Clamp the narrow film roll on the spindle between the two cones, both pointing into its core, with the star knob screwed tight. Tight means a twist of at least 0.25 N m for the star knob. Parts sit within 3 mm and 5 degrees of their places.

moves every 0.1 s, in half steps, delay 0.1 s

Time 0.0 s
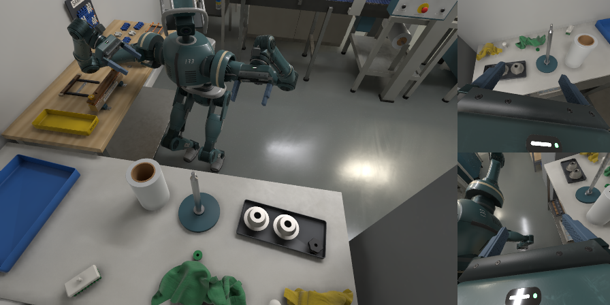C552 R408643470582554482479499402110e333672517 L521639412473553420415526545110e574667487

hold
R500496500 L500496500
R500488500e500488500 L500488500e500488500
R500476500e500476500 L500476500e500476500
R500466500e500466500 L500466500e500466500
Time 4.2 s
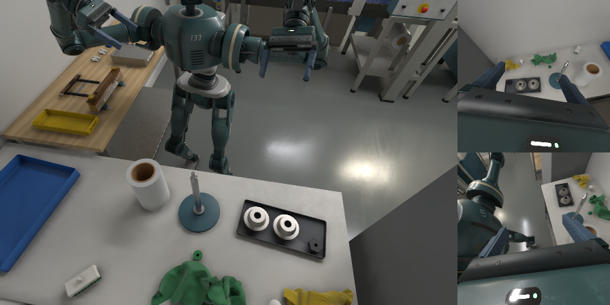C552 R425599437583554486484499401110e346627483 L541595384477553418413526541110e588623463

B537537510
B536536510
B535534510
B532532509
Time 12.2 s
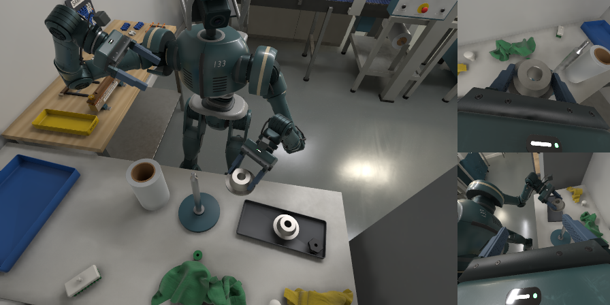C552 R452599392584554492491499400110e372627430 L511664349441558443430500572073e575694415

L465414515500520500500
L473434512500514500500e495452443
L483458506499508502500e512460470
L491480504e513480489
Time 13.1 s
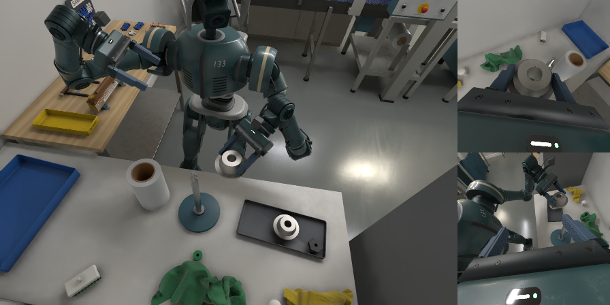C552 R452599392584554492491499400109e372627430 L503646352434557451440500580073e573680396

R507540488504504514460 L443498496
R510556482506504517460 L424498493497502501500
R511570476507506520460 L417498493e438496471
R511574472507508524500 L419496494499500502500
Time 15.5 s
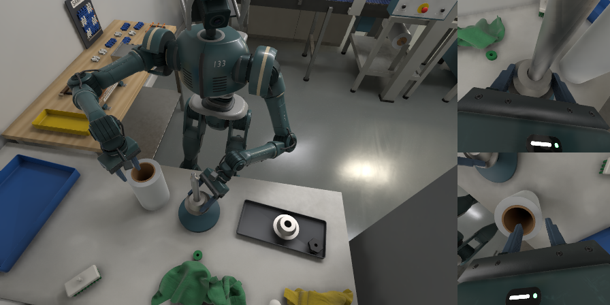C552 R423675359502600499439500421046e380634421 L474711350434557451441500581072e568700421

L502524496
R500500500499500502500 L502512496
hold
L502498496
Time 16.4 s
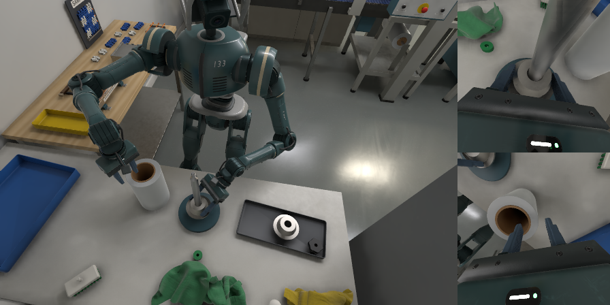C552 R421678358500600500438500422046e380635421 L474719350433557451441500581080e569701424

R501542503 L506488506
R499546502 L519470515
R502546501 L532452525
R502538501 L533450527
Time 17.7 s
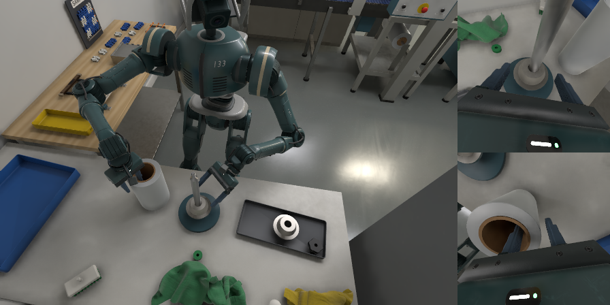C552 R421693359500600500438500422046e380641422 L482707356434557451441500581091e577698425

R500500500500500500460 L543502492505488496500
R500500500500500500464 L560504490506482497500
L573504488509478496500
L579504484510476494500
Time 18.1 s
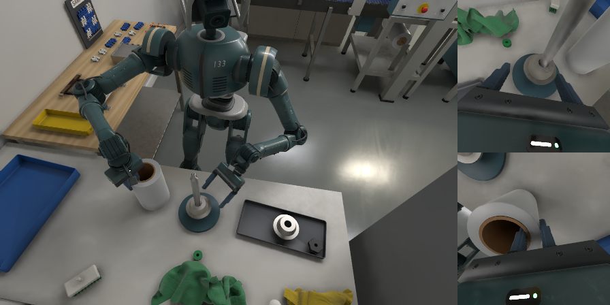C552 R421693359500600500438500422024e380642422 L491707354440560447434499575091e581696428

R500496500 L583506482510474494500
R500486500 L585506483510474494500
R500458500 L586504485510474494500
R502426501 L586504485510474494500
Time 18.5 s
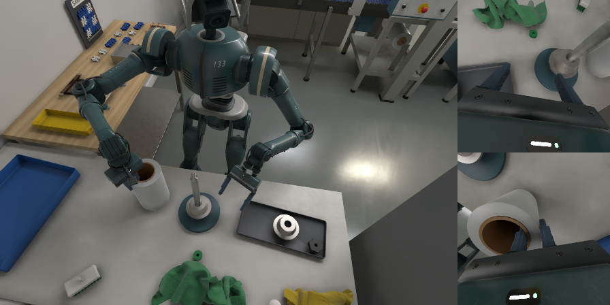C552 R421692359499600500438499422024e380640422 L512708350455567441419497558091e590691433

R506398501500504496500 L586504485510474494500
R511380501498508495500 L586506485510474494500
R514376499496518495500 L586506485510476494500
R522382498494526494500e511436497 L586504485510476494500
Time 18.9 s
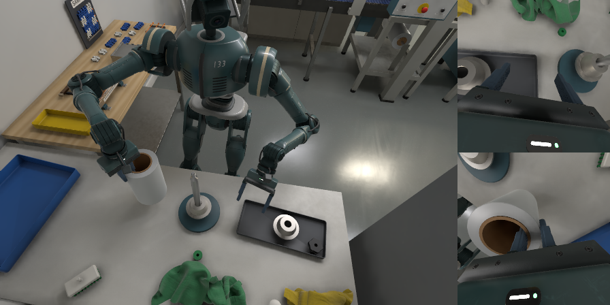C552 R422674359499600498435498424024e380633421 L529710347468573440410496543091e594688436

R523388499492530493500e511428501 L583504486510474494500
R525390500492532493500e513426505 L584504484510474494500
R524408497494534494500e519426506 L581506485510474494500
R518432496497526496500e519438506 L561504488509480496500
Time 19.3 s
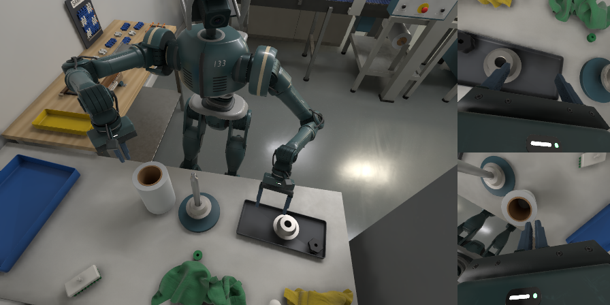C552 R427649358502600492420497440003e383618421 L547710344483579441403497525091e598685437

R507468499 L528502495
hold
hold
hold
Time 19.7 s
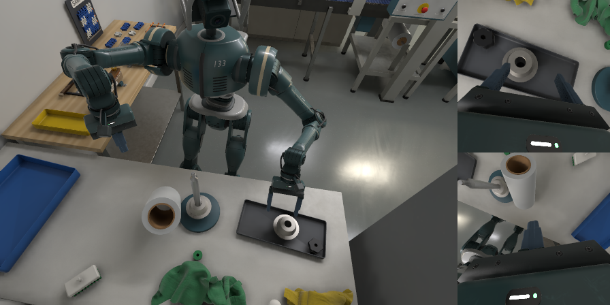C552 R429640358503600491414498449000e386609421 L556711342489581443401498516091e599683437

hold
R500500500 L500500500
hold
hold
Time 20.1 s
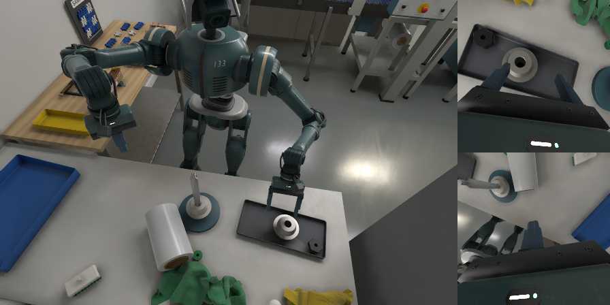C552 R429640358503600491414498449000e386610421 L556711342489581443401498516091e599683437

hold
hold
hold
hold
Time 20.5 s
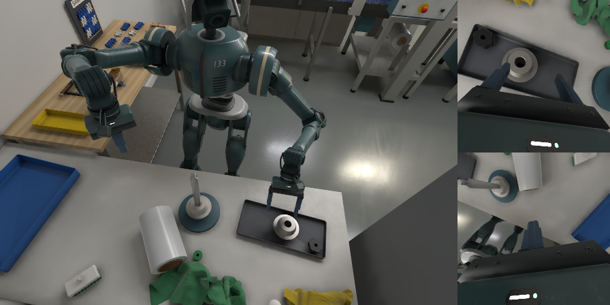C552 R429640358503600491414498449000e386610421 L556711342489581443401498516091e599683437

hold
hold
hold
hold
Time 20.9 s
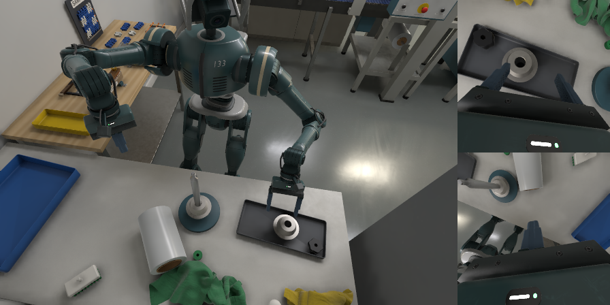C552 R429640358503600491414498449000e386610421 L556711342489581443401498516091e599683437

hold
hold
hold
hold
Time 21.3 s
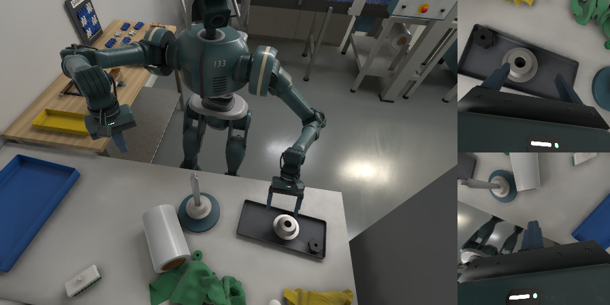C552 R429640358503600491414498449000e386610421 L556711342489581443401498516091e599683437

R500500500500500500540
R504502497495500497540
R507508492490498492540
R509514487482496488533
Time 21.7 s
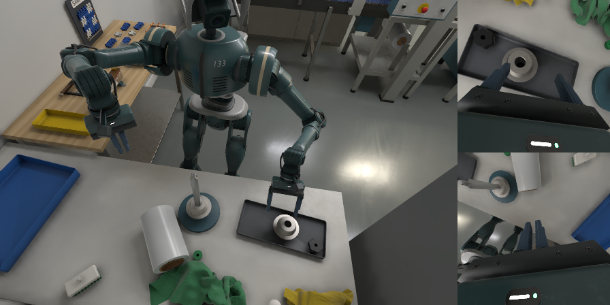C552 R429640358504599489414497449013e385610422 L556711342489581443401498516091e599683437

R512520482475492484500
R515522481474488481500
R517524482476484482500
R514528483478480486500
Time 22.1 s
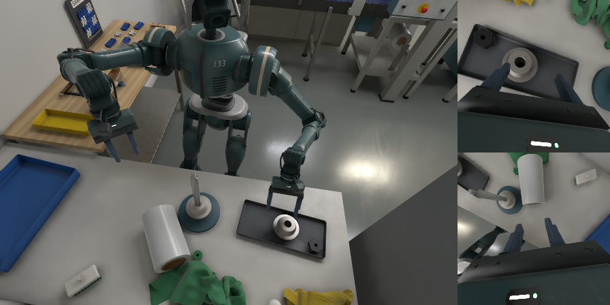C552 R432645354518594472418499443046e377618426 L556711342489581443401498516091e599683437

R512532486482476488500
R511534488487470491500
R508532490490466492500
R506530494494466494500
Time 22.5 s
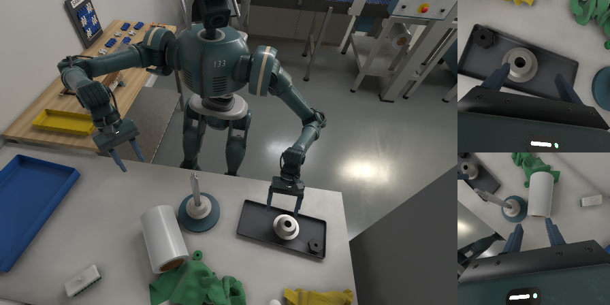C552 R435651351531589465428498430046e374624428 L556711342489581443401498516091e599683437

R504532497497466496500
R505532498499464497500
R503530499499464497500
R501530503501464498500
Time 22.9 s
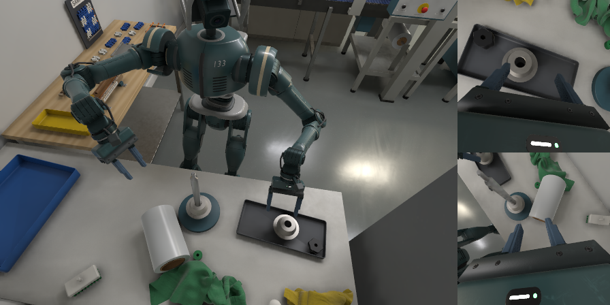C552 R436658350542586473449498414046e374630427 L556711342489581443401498516091e599683437

R500530504501464498500
R500530504502464496500
R500532504502464496500
R500534504500464496500
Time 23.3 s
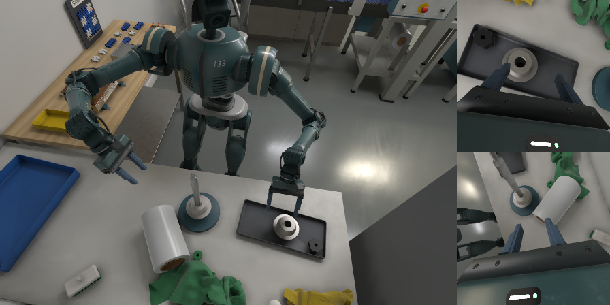C552 R436664351550586486475499403046e376635425 L556711342489581443401498516091e599683437

R497536505500464496500
R496538507498466495500
R496540507495468493500
R498546508489468492500
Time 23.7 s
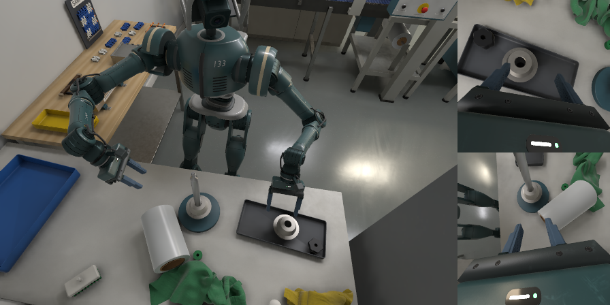C552 R436672352555583500502500400046e380640422 L556711342489581443401498516091e599683437

R498550508485470490500
R497552505481478489500
R498550504474486490500
R501546503469492490500
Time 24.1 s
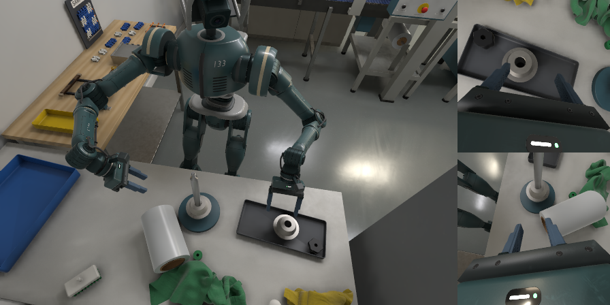C552 R435684354562579503523485404046e378649425 L556711342489581443401498516091e599683437

R502542501466498491500
R503536499465502492500
R501530498464506494500
R501526498464508494500
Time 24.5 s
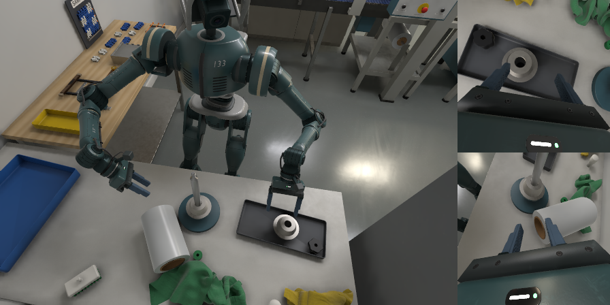C552 R436692354566574486523462410046e374656432 L556711342489581443401498516091e599683437

R501526498466508495500
R502522496466510495500
R502518496465512497500e483520543
R502518496465512497500e486518542
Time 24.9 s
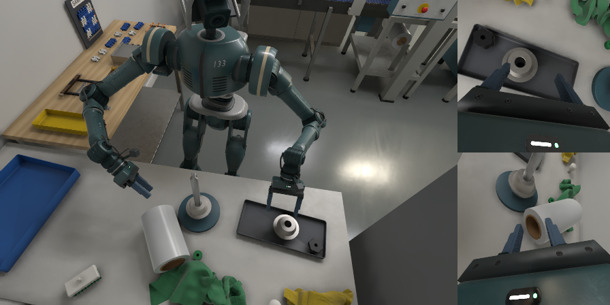C552 R436698354567564463516439422046e369662443 L556711342489581443401498516091e599683437

R502518496465512497500
R502516496467512498500
R501514498466512500500
R501514498466514500500
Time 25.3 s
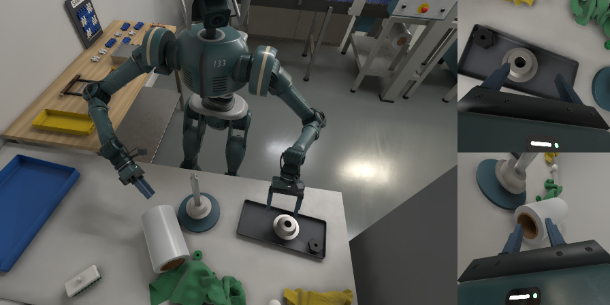C552 R436701353564551442508421440046e367667452 L556711342489581443401498516091e599683437

R499514497466514500500
R499510497466514500500
R502508496466514500500
R504508497466514500500
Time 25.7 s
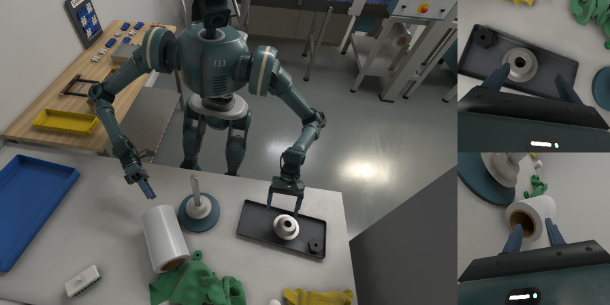C552 R436704352557533425503408462046e368673458 L556711342489581443401498516091e599683437

R501510498466516500500
R500510500466516500500
R499510502468514501500
R499508502477510501500
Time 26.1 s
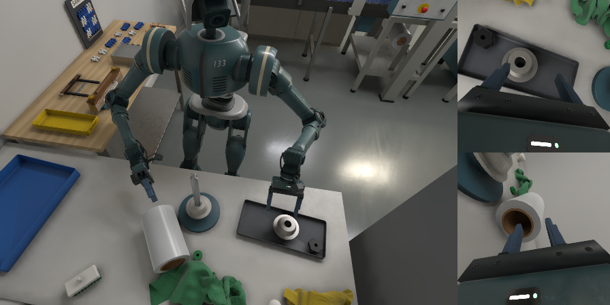C552 R437706352548511413499401487046e378688467 L556711342489581443401498516091e599683437

R500504500486508501500
R500502500493504501500
hold
hold
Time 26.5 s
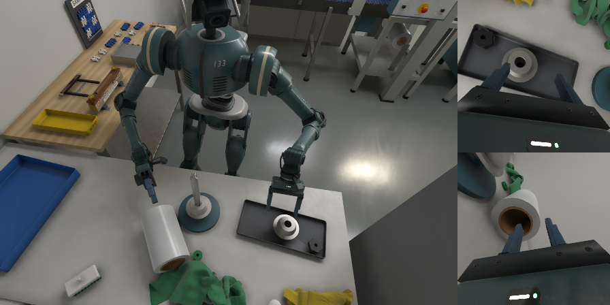C552 R436707353542500409500400500046e383693470 L556711342489581443401498516091e599683437

hold
R502498492
R505498482
R509498471
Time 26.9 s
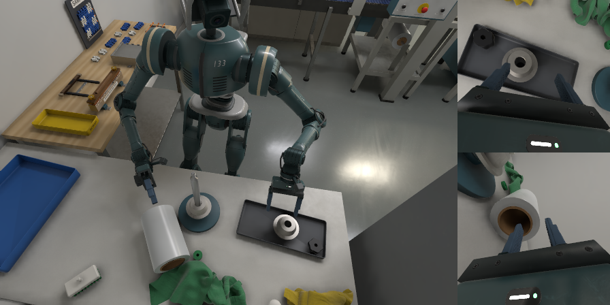C552 R437707351542500409500400500046e383693469 L556711342489581443401498516091e599683437

R512496461
R514498458
R516498459
R516500463
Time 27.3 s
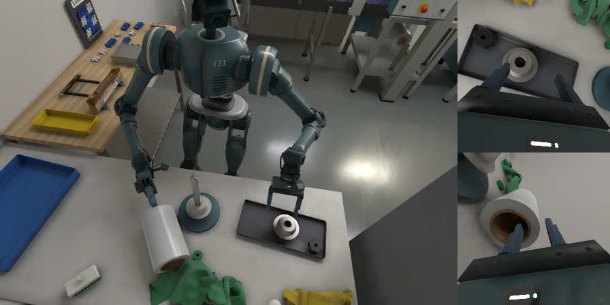C552 R440706343542500409500400500046e386694462 L556711342489581443401498516091e599683437

R513500468
R511500476
R508500486
hold
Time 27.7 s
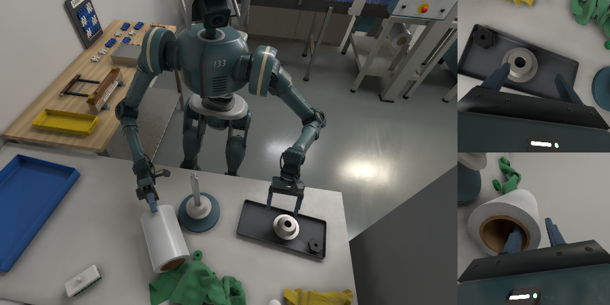C552 R443706337542500409500400500046e389693455 L556711342489581443401498516091e599683437

hold
R498500499
hold
R500500500500500500460
R500502500500500500460
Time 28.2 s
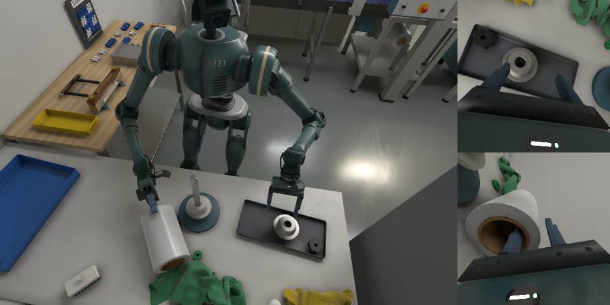C552 R443706336542500409500400500046e389693454 L556711342489581443401498516091e599683437

R500500500500500500460
R500500500500500500466
hold
hold
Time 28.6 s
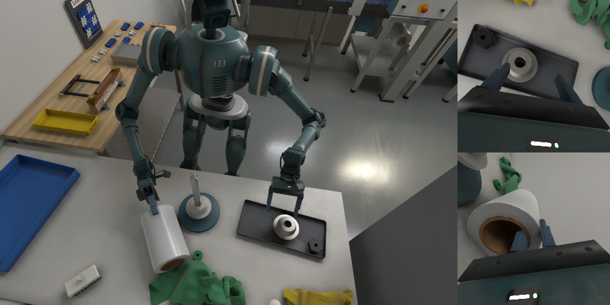C552 R443707336542500409500400499024e389693454 L556711342489581443401498516091e599683437

hold
R501490498504500502500
R502486496507500504500
R505480491512500507500
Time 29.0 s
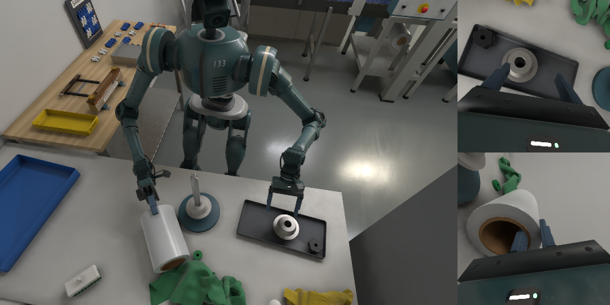C552 R443706336542502409500400498024e389693454 L556711342489581443401498516091e599683437

R508474490518500510500
R508468489521500512500
R507466488524500511500
R507464488527500513500
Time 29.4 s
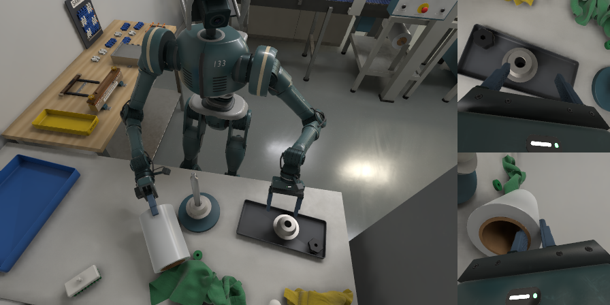C552 R444700333541517411507401485024e395696453 L556711342489581443401498516091e599683437

R507462488531500515500
R506460489533500516500
R506464489533500516500
R505468491533500516500
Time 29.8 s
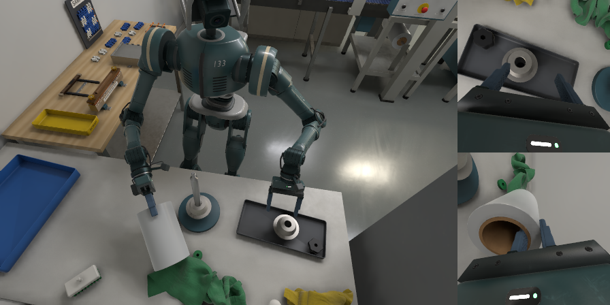C552 R445692330538542418517409462024e397693444 L556711342489581443401498516091e599683437

R502470492531500515500
R500472496531502515500
R497472496531504515500
R491468495529506514500
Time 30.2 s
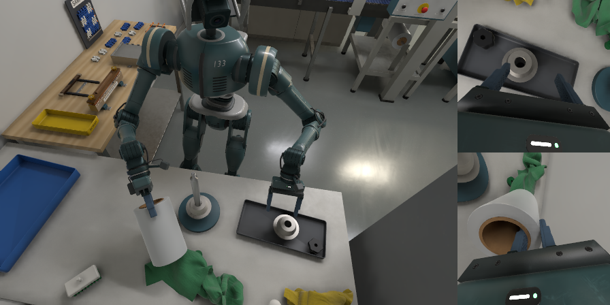C552 R446687329531565431526424440024e398683430 L556711342489581443401498516091e599683437

R487462495525508512500
R481452494520512509500
R479450493517514507500
R482458495512512507500
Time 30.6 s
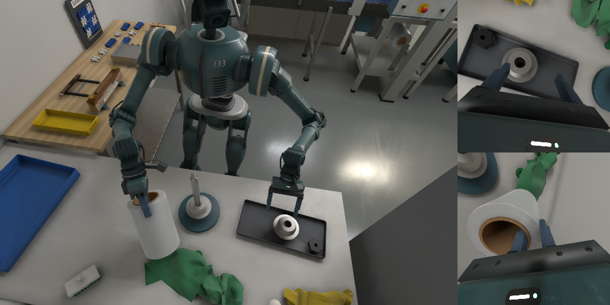C552 R442681327520582446527442423024e401670419 L555711342489581443401498516091e599683437

R488470498507508504500
R493480501
hold
hold
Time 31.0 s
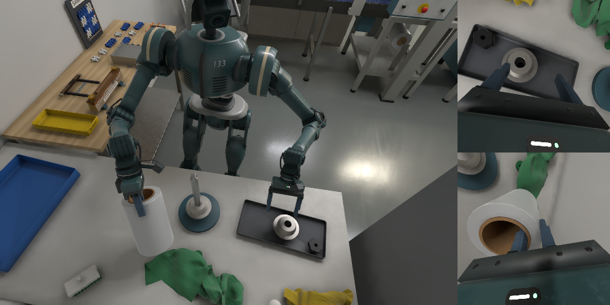C552 R440677327515585450525447419024e403664415 L555711342489581443401498516091e599683437

hold
R501486503500506500500 L504500500500498500500
R501480503501512498500e513498493 L509500500
R503468504504520497500e516488488 L519500499503496499500
R503460506506528497500e508472486 L524500497504492497500
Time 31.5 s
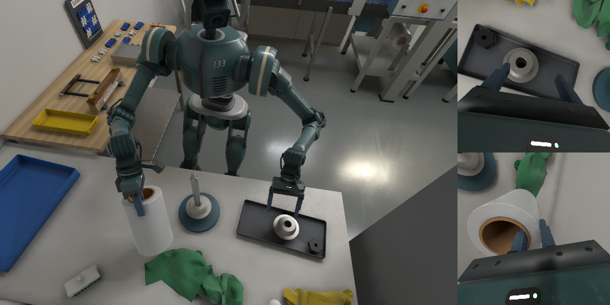C552 R440676326513586450521448417024e404664414 L556711342490581443401498516091e599683437

R501454507506532497500e502460483 L524498497501492498500
R500454509505534496500e500456484 L523498499501494498500
R497450510505534496500e499452486 L519500499503494499500
R495446509506532497500e499444486 L512500500
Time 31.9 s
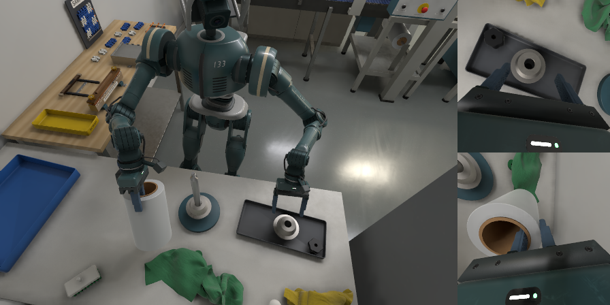C552 R440668327504588453499453412024e405656410 L561711341494583444401499510091e600682437

R494444511507532495500e501442487
R492440514506534494500e501444489
R491436516504532493500e498440492
R490434518506532494500e494428494
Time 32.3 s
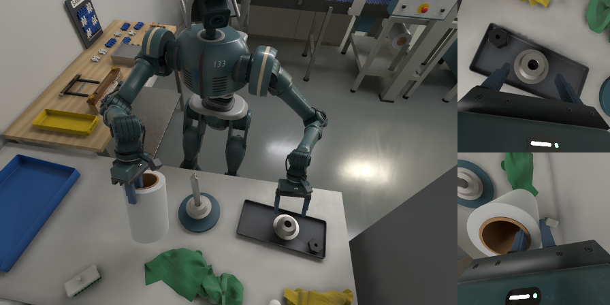C552 R438656330495591459471460413024e406641407 L563711341495583445400499509091e600682437

R489430519507534492500e496426498 Le500504500
R490424522505534491500e499428502 Le498502499
R493418526505532491500e500420504
R494418528505532491500e503418506
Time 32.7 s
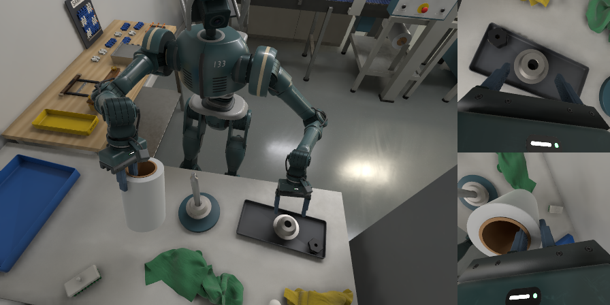C552 R437645333491593466451466420024e405630407 L563711341495583445400499509091e600682437

R499414531505532491500e507420513
R506410535506532489500e511416517
R514410537507530488500e517414523
R523412538505530487500e526418523
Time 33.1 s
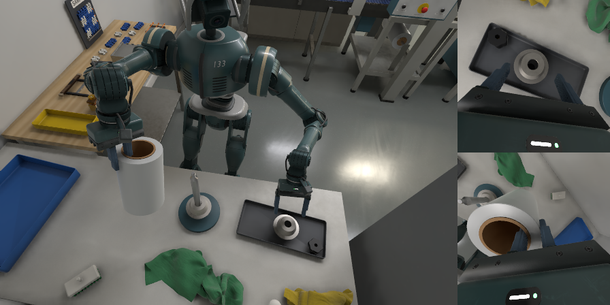C552 R436628339489596474430474433024e407612409 L563711341495583445400499509091e599682437

R536422538505530487500e534428521
R550432537506528485500e542438519
R563450535507528483500e544452515
R570466530507526483500e545464513
